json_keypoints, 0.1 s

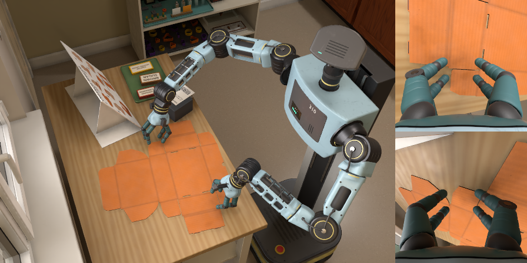R 579 -330 39, 33 21 -92, -94 1 -34, 47, tips 19 -32 131, 19 32 131, -19 32 131, -19 -32 131. L 454 36 37, 33 -21 -92, -8 -98 20, 47, tips 19 32 131, 19 -32 131, -19 -32 131, -19 32 131. Base. Camera 900 776 1477, -27 -57 -77, -91 41 1
{"right": {"points": [539.5, -355.0, 149.4, 611.0, -330.6, 50.3, 547.7, -330.0, 27.5], "thumb": [18.6, -31.9, 130.9], "index": [18.6, 31.6, 131.1], "middle": [-18.6, 31.6, 131.1], "ring": [-18.6, -31.6, 131.1]}, "left": {"points": [414.5, 61.0, 147.7, 451.7, 2.9, 43.9, 457.1, 68.5, 30.8], "thumb": [18.6, 31.7, 130.8], "index": [18.6, -31.7, 131.0], "middle": [-18.6, -31.7, 131.0], "ring": [-18.6, 31.6, 131.0]}, "base": [0.0, 0.0, 0.000]}

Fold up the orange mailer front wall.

{"right": {"points": [539.7, -357.1, 147.2, 611.5, -332.7, 48.2, 547.6, -332.1, 25.3], "thumb": [18.6, -32.3, 130.9], "index": [18.6, 32.0, 131.2], "middle": [-18.6, 32.0, 131.2], "ring": [-18.6, -32.0, 131.2]}, "left": {"points": [415.5, 60.2, 145.1, 452.6, 1.8, 41.3, 458.0, 68.0, 28.1], "thumb": [18.6, 31.9, 130.8], "index": [18.6, -32.1, 131.0], "middle": [-18.6, -32.1, 131.0], "ring": [-18.6, 32.0, 131.1]}, "base": [0.0, -0.1, 0.000]}
